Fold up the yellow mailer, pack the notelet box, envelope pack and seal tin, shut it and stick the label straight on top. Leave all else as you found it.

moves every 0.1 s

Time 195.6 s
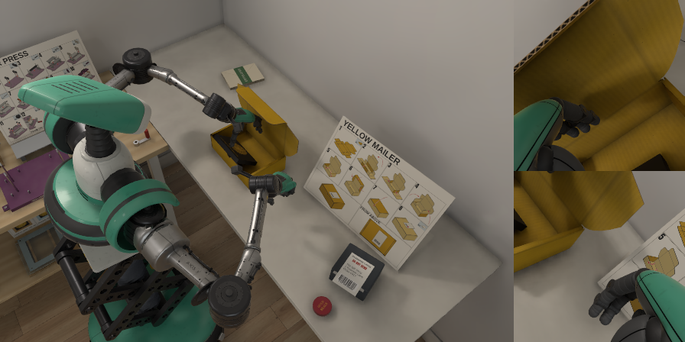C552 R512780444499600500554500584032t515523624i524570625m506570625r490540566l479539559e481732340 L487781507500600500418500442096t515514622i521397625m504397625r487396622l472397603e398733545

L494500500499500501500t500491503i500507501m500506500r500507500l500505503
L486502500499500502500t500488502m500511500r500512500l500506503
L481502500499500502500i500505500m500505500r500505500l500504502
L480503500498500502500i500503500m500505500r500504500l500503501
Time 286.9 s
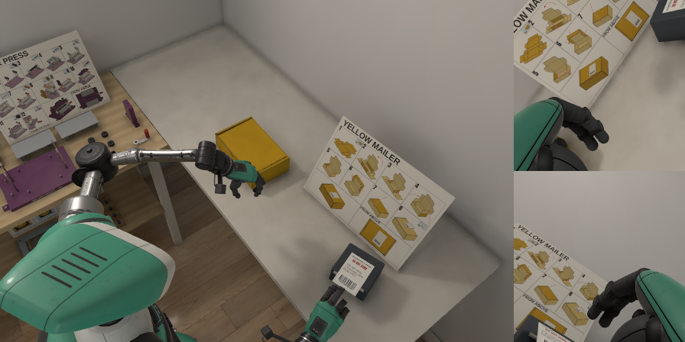C552 R548780361553550568531414540026t515526624i524567626m506567625r490540566l479539560e508750239 L488772440500600500403500477040t515480625i524426626m506425626r490460566l478461559e382740446

R504514505503500498500 L500500500
R507527510506500496500
R508530513506500495500
R509525514505500496500
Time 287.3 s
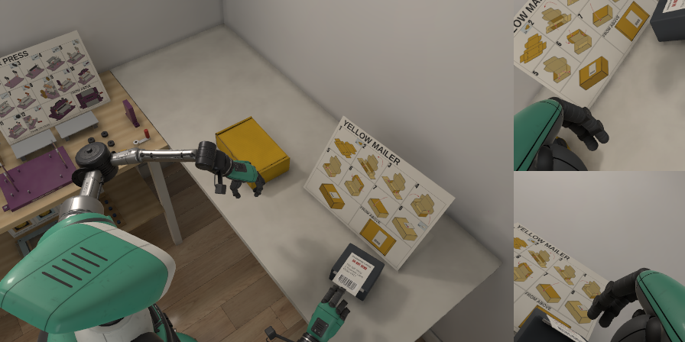C552 R552789366556542571526409533026t515526624i524567626m506567625r490540566l479539560e509758244 L489773440500600500403500477040t515480625i524426626m506425626r490460566l478461559e382741446

R510518515504500497500
R511512515503500498500
R512505515e505509518
R511502514501500499500e505505515
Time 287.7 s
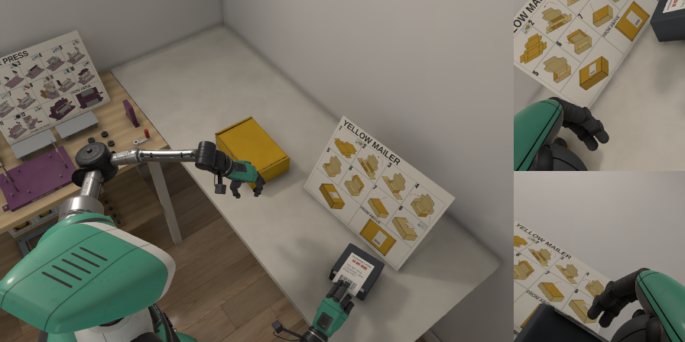C552 R557793373557538573523407530026t515526624i524567626m506567625r490540566l479539560e510765253 L488773440500600500403500477040t515480625i524426626m506425626r490460566l478461559e382741446

R507500509
hold
hold
hold
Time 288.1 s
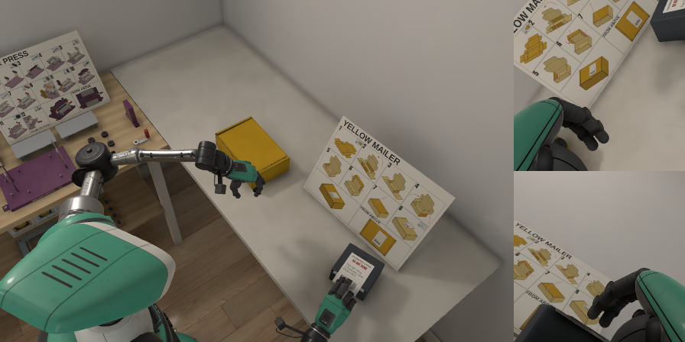C552 R558793374557537573523407529026t515526624i524567626m506567625r490540566l479539560e511766255 L488773440500600500403500477040t515480625i524426626m506425626r490460566l478461559e382741446

hold
Rt500503500i500496500m500497500
Rt500505500i500493500m500495500
Ri500493500m500495500
Rt500504500i500493499m500495499
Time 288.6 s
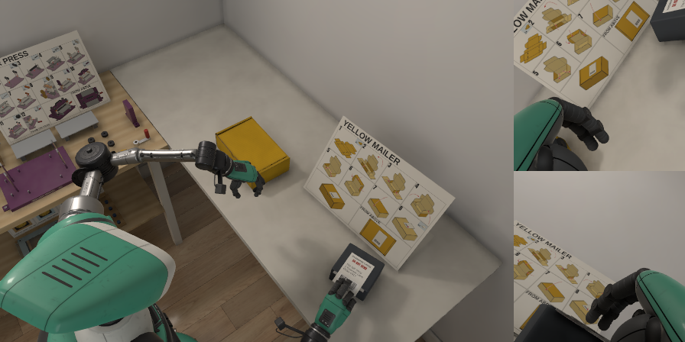C552 R558793374557537573523407529017t515530624i524561626m506563626r490540566l479539560e511766255 L488773440500600500403500477040t515480625i524426626m506425626r490460566l478461559e382741446

Rt500503500i500493499m500495499
Rt500504500i499494500m500495500
Rt500504500i499497500
Rt500504500i499501499m500496500
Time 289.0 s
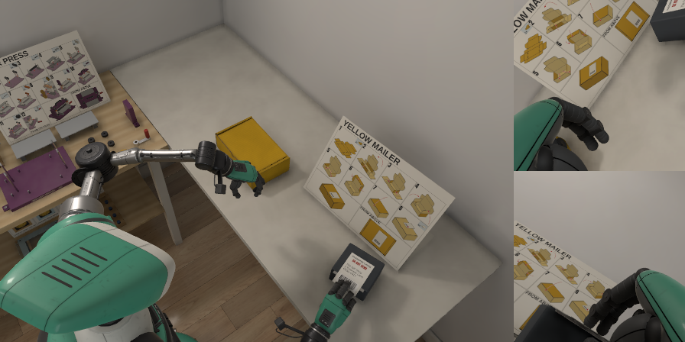C552 R558793374557537573523407529007t515535624i524556626m506557625r490540566l479539560e511766255 L488773440500600500403500477040t515480625i524426626m506425626r490460566l478461559e382741446

Rt500504500i500501499m500495500
Rt500504500i500501500m501500500
Rt500504500m500500499
Rt500504500
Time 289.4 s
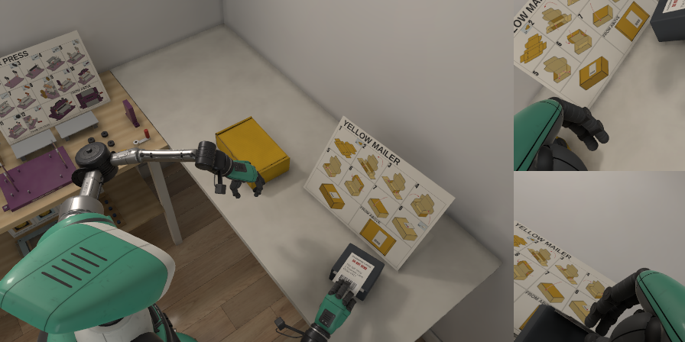C552 R558793374557537573523407529002t515539624i524557626m507556625r490540566l479539560e511766255 L488773440500600500403500477040t515480625i524426626m506425626r490460566l478461559e382741446

Rt500501500i500499500m500498500
Rt501504498i499497499m500496499r500500499l500500499
Rt501508497i499495498m500494498r500500497l500500497
Rt501509496i499495498m499494497l501500497
Rt501509497m499493497r500500497
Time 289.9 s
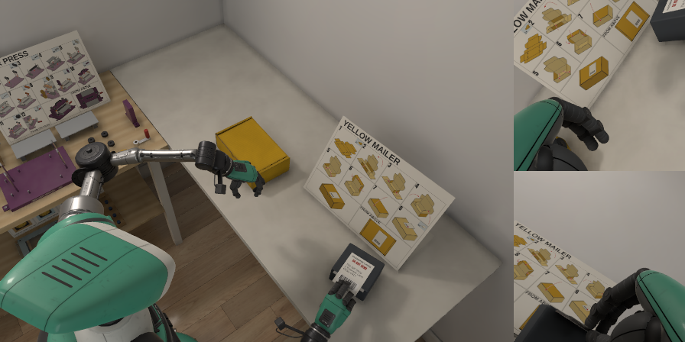C552 R558793374557537573523407529000t515542623i523555625m506556625r490540563l479539557e511766255 L488773440500600500403500477040t515480625i524426626m506425626r490460566l478461559e382741446

Rr500500497l501501498
Rt501508497l500500498
Rr500500497l500500498
Rl500500498
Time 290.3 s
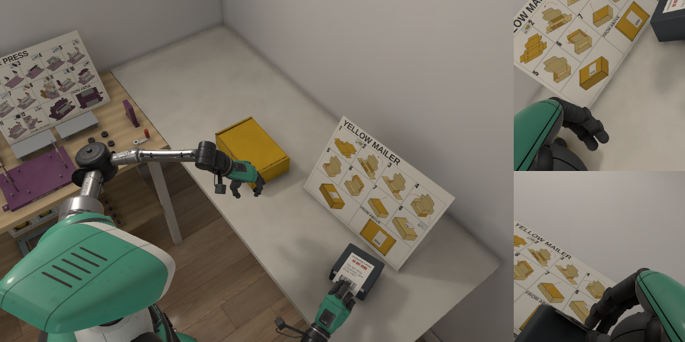C552 R558793374557537573523407529000t515542623i523555625m506555625r490540560l479540555e511766255 L488773440500600500403500477040t515480625i524426626m506425626r490460566l478461559e382741446

Rr500501497l500501498
hold
R499499499l500501498
R499494498501500500500r499501498
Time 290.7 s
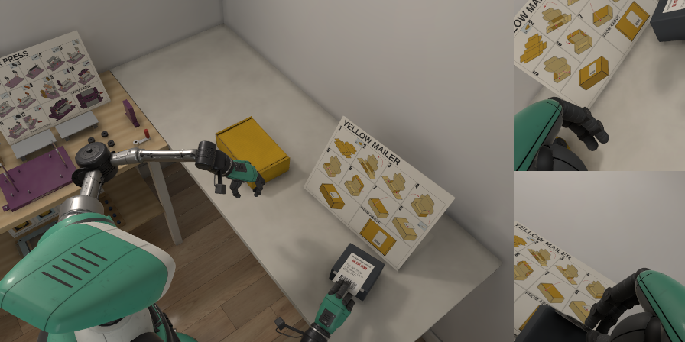C552 R558793374557537573523407529000t515542623i523555625m506555625r490541558l479541552e511766255 L488773440500600500403500477040t515480625i524426626m506425626r490460566l478461559e382741446

R497488497502500499500
R496482495503500497500
R494477492504500496500t500508497r500502499l500501499
R494473491506500496500
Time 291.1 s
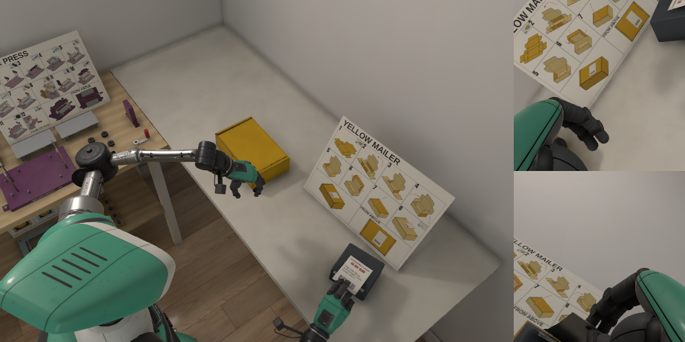C552 R557786372558532575519405526000t515543623i523555625m506553625r490542556l478542551e510764252 L488773440500600500403500477040t515480625i524426626m506425626r490460566l478461559e382741446

R494470491507500495500
R494468491508500494500
R494470492508500494500
R495481495
